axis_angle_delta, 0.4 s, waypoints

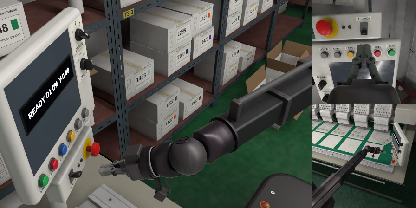R 379 837 1074, 81 43 -39, -47 88 0, 0. Camera -26 1144 1609, 52 -62 -59, -77 -63 -1

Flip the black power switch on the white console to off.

position: 5.4 2.8 -0.8; rotation: -0.59 0.79 -0.15 2.4; gripper: 0.0
